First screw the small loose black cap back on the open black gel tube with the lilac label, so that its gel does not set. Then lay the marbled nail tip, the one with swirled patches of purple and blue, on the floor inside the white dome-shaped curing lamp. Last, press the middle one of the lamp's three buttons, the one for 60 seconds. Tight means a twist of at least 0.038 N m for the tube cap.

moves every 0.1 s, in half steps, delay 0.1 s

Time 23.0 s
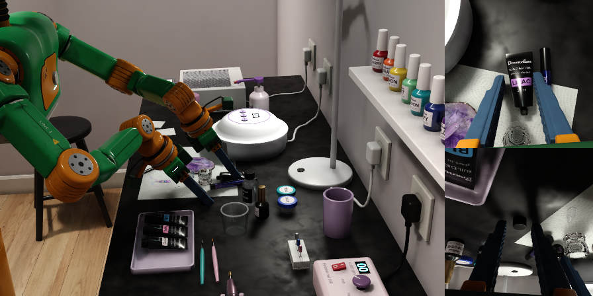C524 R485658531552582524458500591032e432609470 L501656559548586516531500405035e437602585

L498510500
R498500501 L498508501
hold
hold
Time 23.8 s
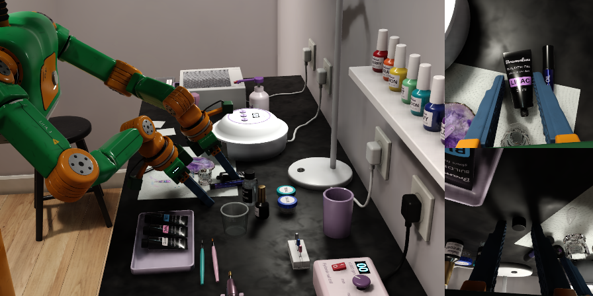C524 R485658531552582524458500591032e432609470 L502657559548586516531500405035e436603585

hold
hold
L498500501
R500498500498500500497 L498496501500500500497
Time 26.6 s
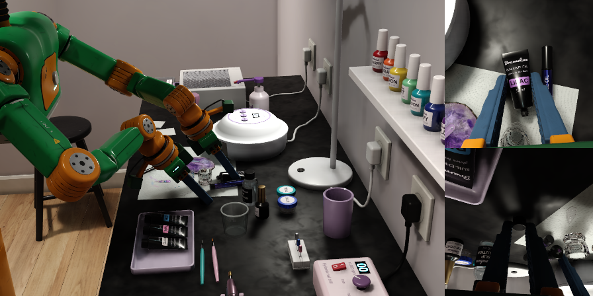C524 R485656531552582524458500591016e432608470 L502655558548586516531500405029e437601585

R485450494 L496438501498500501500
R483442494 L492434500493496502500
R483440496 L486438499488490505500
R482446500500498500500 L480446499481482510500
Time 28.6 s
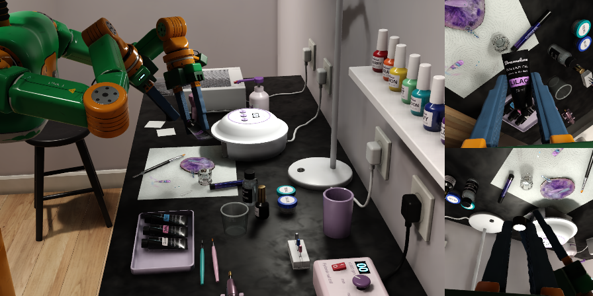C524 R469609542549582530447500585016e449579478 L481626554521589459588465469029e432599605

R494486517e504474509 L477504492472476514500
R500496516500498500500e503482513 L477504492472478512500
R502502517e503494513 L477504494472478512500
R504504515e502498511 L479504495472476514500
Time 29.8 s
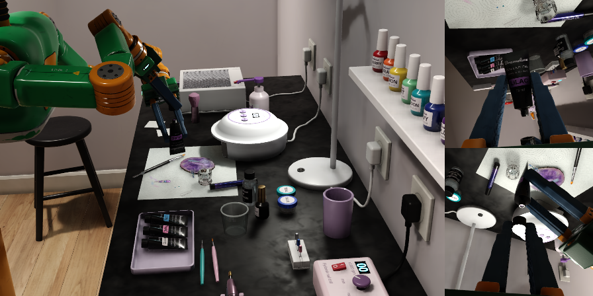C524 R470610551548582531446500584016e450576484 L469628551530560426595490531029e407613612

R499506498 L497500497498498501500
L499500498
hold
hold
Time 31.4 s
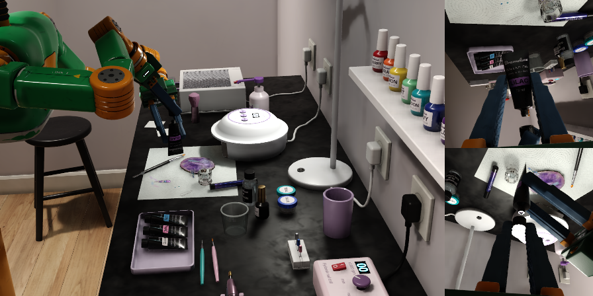C524 R470613552549582531446500584016e450578484 L469628551531559426594492533029e406614611

R498508500
hold
R497502497
hold
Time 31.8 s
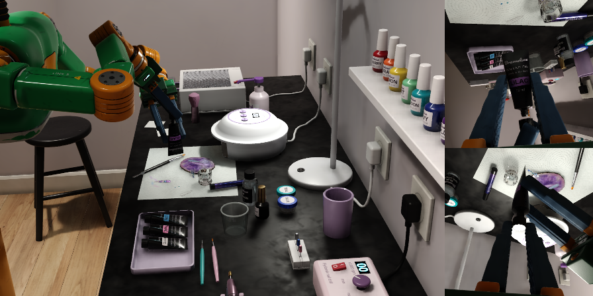C524 R470615552549582531446500584016e450579484 L469628551531559426594492533029e406614611

hold
hold
R500500500
R500502502
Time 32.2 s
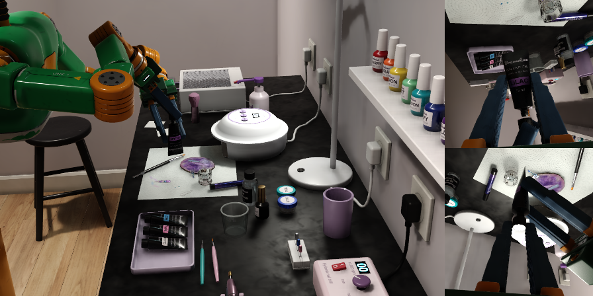C524 R470615552548582531446500584016e450579484 L469628551531559426594492533029e406614611

R498504500
R498506500
R499506498
R499504498
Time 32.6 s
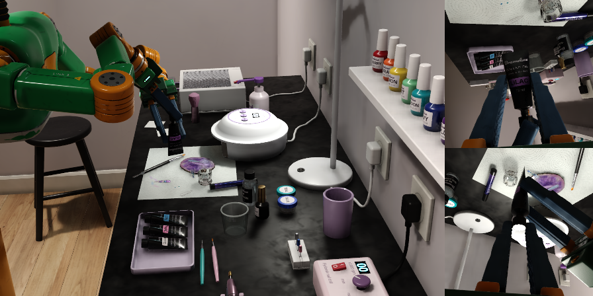C524 R470616552548582531446500584016e450579484 L469628551531559426594492533029e406614611

R499504498
R498506500
hold
hold
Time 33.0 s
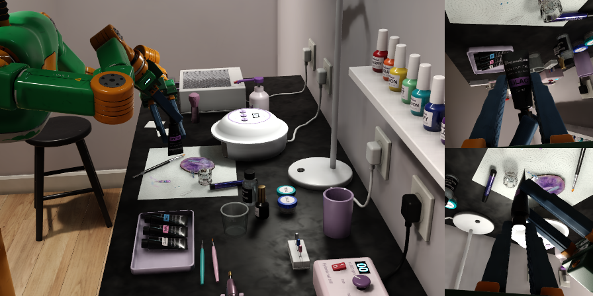C524 R470617552549582531446500584017e450580484 L469628551531559426594492533029e406614611

hold
R497500497500500500512 L497500497500500498493
hold
L499500498500500500493
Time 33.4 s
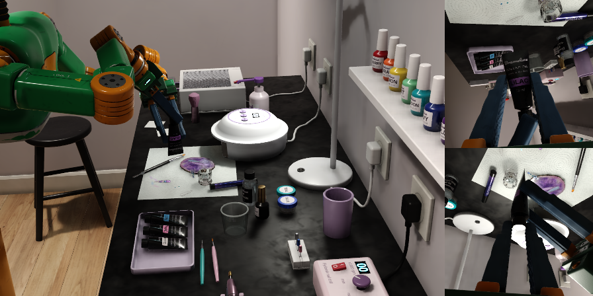C524 R470617552548582531446500584028e450580484 L468629551531559426594491533028e406614611

hold
R499500498499500504500 L498498500
R499500498496500509500 L498498500500500500493
R499500498490500514500 L498500500500500500504
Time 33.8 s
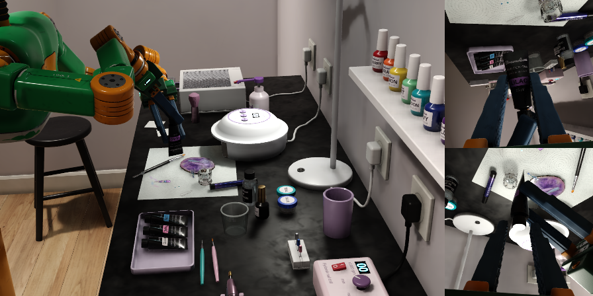C524 R470617552547583530446500584028e450579485 L469628551531559426594492533027e406614611

R497500497487500521500 L499500498
R497500497483502527500
R496500499483500527500
R497500497483500527500
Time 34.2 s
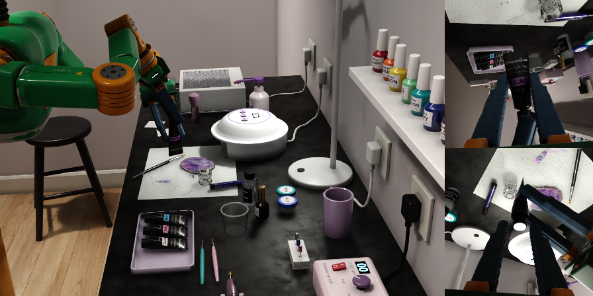C524 R470618552532593520446500584028e450575491 L469628551531559426594492533027e406614611

R497500497483500527500
R495500497483500527500
R495500497483500527500
R497502497486500523500
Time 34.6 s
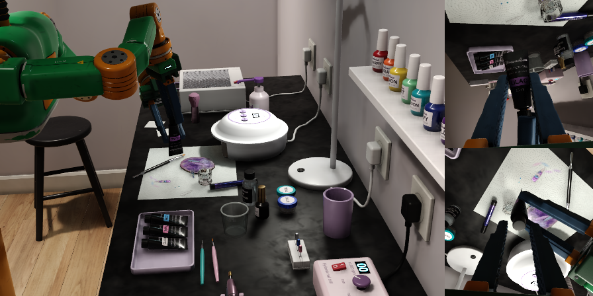C524 R469618552512599507445500584028e449571500 L469628551531559426594492533027e406614611

R499502496489502518500e490482533
R499500496494502509500
hold
R497498497500500500500
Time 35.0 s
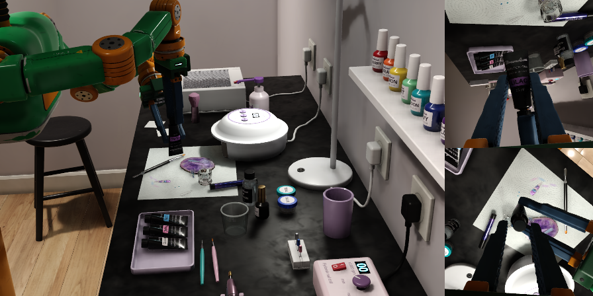C524 R469618551500600500446500584028e448569505 L469628551531559426594492533027e406614611

hold
hold
R497502497
R493504496e501494494
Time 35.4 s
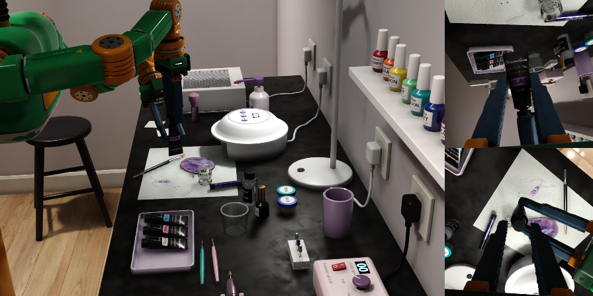C524 R468618551500600500446500584028e448569505 L469628551531559426594492533027e406614611

R491504496e502492492
R491502494e501494494
hold
hold
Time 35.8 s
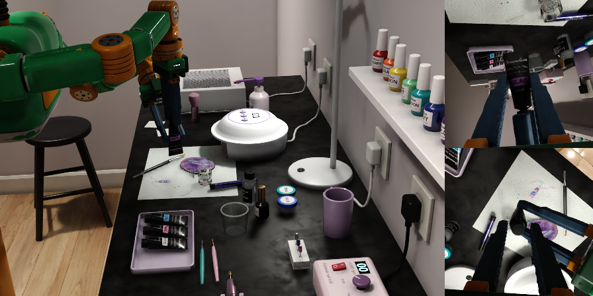C524 R467619551500600500446500584028e448568504 L469628551531559425594492533027e406614611

hold
R497500497500500500496
hold
R499500498500500500496
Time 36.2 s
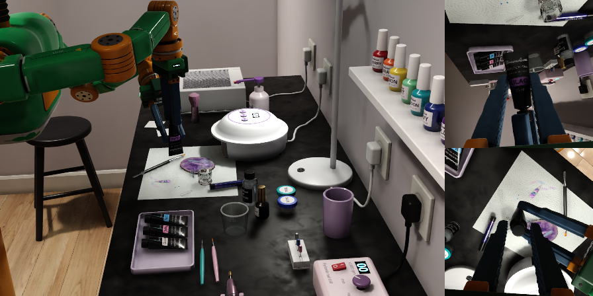C524 R467619551500600500446500584024e448568503 L469628551531559426594492533027e406614611

hold
R498500500500500500496
hold
R497500497502500500496
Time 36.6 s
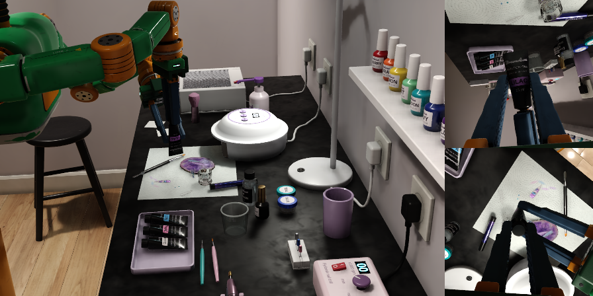C524 R467619551500600500446500584017e448568504 L469628551531559426594492533027e406614612

hold
R497500497500508500496
R499500498500546500500
R498500500500586500500
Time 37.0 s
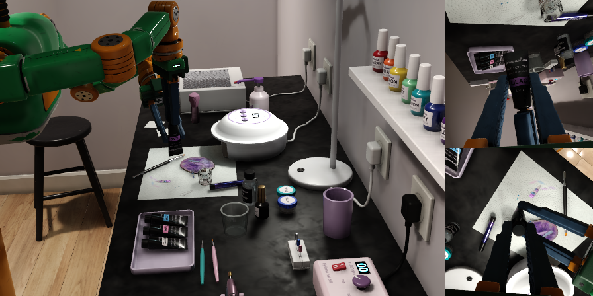C524 R467619551500600500451500587016e448568503 L469628551531559426594492533027e406614612

R496500499502606500500
R497500497502610500500
R497500497501612502500 L497500497500500498500
R497500497501612502500
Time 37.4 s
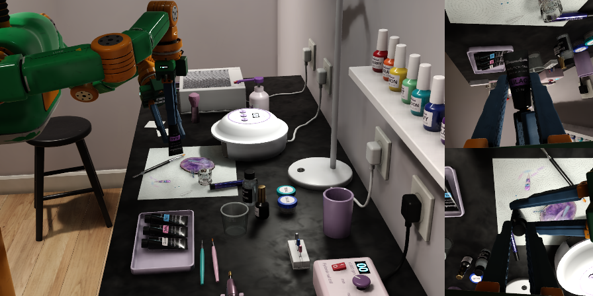C524 R467619551501600500526500597016e448568504 L469628551531559426594492533027e406614612

R498500500502612500500
R499500498502612500500
R499498498502612500500 L499498498
R499498498502610500500
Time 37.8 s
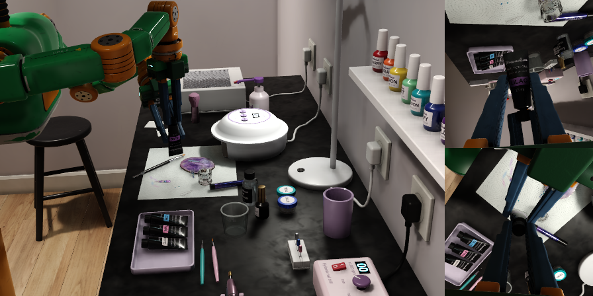C524 R467619551500600500589500546016e448568503 L469629551531559426594492533027e406614612

R499500498502610500500
R499500498501612502500e500510502
R499500498501612502500
R498500500500612500500
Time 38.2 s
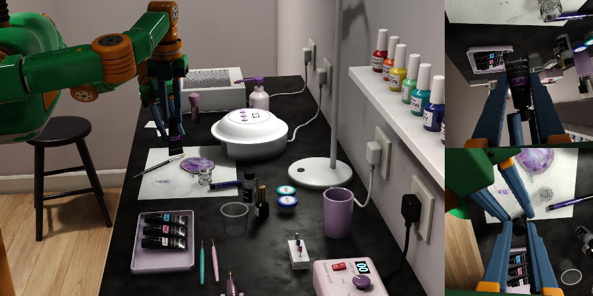C524 R467619551500600500597500477016e448568503 L469628551531559426594492533027e406614612

R498500500500612500500
R498500500502612500500e500492500
R499500498502612500500
R499498498502612500500
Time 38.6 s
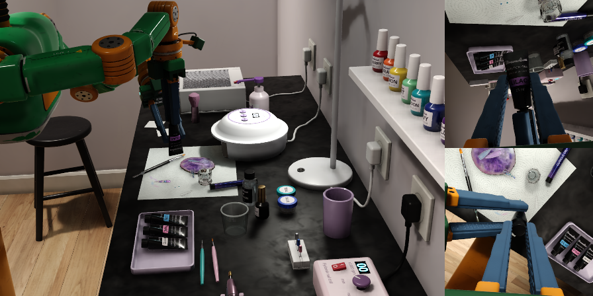C524 R467619551500600500549500413016e448568504 L469628551531559426594492533027e406614611

R499498498502612500500
R499500498501612502500
R499500498501610502500
R498498500500612500500
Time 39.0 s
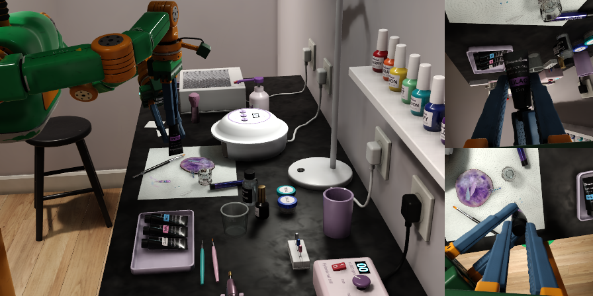C524 R467619551500600500460500408016e448568503 L469628551531559426594492533027e406614611

R498498500500612500500
R499498498502612500500
R499500498502612500500
R499500498501606502510
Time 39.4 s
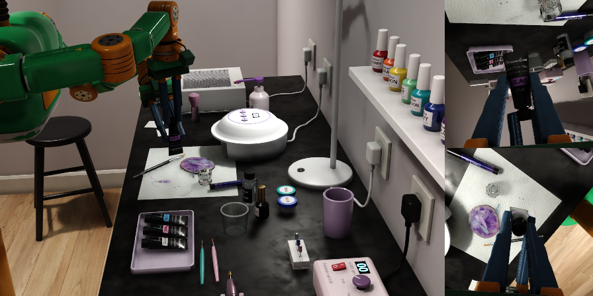C524 R467619551500600500406500466016e448568503 L469628551531559426594492533027e406614611

R499498498501566502500
R496498499500524500500
hold
R497500497500492500500
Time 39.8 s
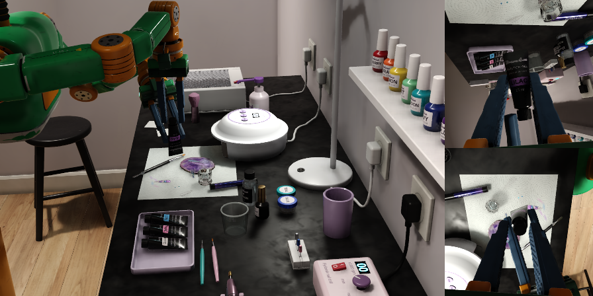C524 R467619551500600500400500506026e448568504 L469628551531559426594491533027e406614611

R499500498500454500500
R499500498500414498500
R497500497500394498500
R497500497500390498500
